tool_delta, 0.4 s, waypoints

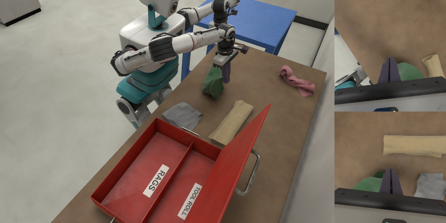R 292 745 837, 21 98 -1, -67 14 -73, 3. L 304 742 1056, 21 98 -5, 59 -17 -79, 2. Base. Camera 904, 0 76 65, 100 -1 0

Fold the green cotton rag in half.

R506510454504513514499 L513524465491509511499 B500500500
